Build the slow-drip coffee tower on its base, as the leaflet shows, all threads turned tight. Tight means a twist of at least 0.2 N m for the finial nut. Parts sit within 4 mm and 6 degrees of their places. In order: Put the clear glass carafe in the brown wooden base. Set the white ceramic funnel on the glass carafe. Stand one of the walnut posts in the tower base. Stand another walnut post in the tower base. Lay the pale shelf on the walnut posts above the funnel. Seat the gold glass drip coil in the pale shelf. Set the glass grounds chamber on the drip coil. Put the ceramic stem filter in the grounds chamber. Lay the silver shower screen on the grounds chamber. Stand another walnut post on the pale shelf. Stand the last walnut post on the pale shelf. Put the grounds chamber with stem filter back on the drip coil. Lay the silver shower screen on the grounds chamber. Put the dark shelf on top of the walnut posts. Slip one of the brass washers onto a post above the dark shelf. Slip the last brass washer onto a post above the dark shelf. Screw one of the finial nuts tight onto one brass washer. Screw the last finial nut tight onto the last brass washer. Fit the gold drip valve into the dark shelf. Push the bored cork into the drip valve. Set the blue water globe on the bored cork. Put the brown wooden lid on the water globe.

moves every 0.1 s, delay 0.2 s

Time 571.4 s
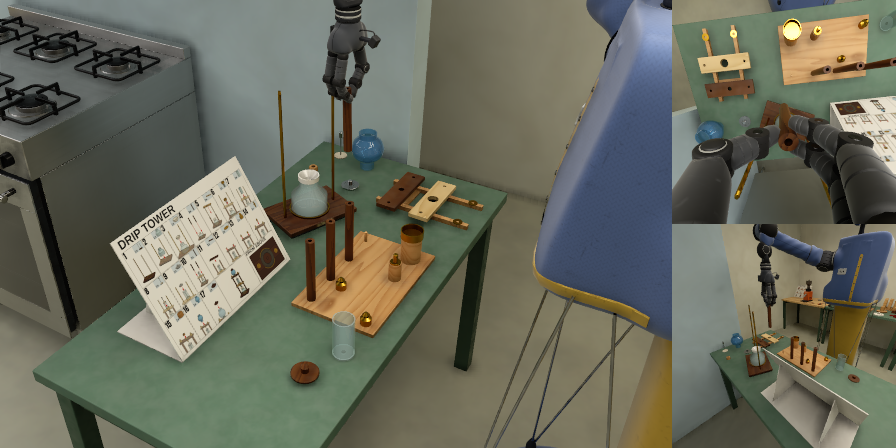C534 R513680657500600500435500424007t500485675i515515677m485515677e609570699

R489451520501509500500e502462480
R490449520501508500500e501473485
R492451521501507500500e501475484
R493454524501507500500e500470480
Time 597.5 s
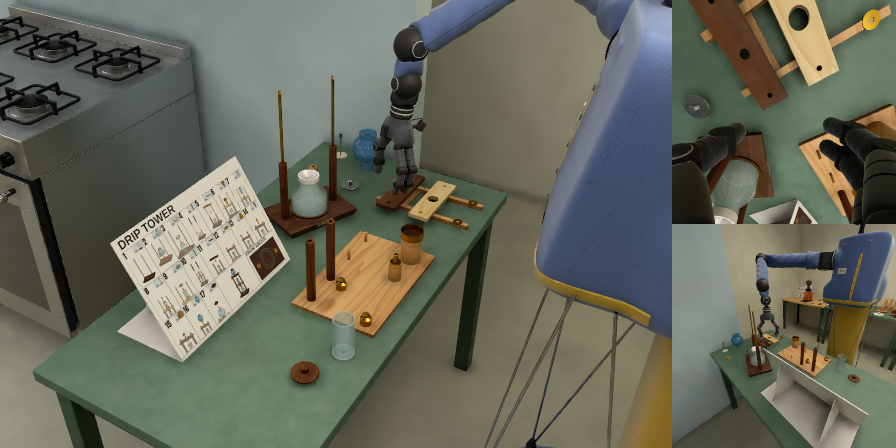C534 R543749673487599493548500412093t500441677i515557678m485557678e641613716

R532515509504481496500e516513502
R535515509504482496500
R538516509504483496500e525518501
R536515509504485497500
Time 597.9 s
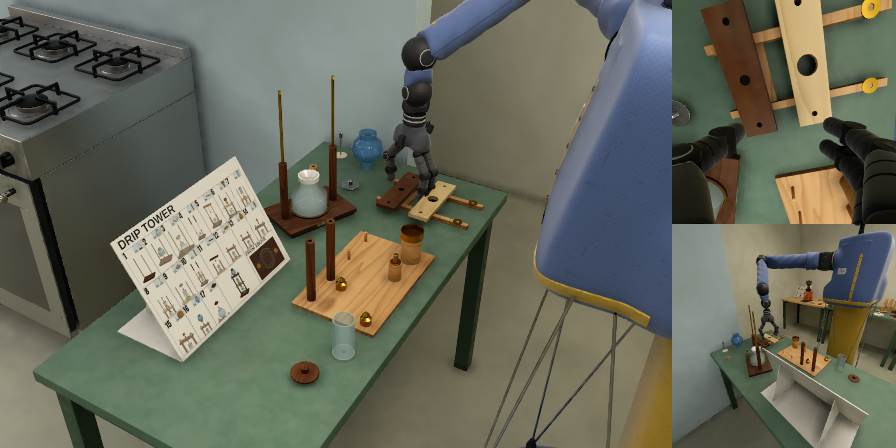C534 R555757678495600496570500429093t500441677i515557678m485557678e646617716

R530514506503488498500
R518508502502492499500
R508503500
hold
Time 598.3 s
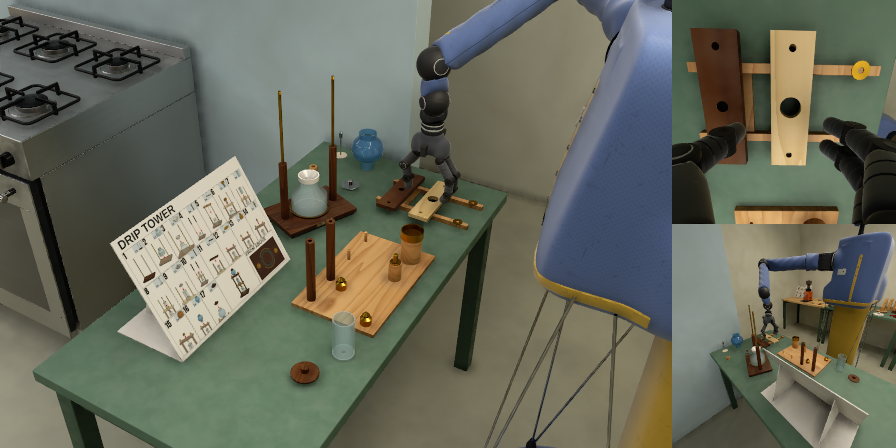C534 R569763681499600500583500445093t500441677i515557678m485557678e656622717

hold
hold
hold
hold
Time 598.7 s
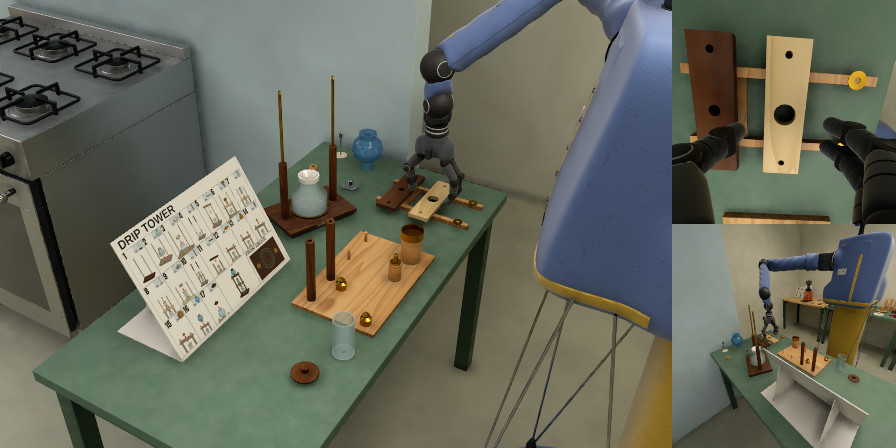C534 R572765682500600501586500449093t500441677i515557678m485557678e657623717

R500499499
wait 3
R500502499t500506500i500495500m500495500
R500506498
R500510498i500495500m500495500
R500511498499501500500t500505500i500495500m500495500
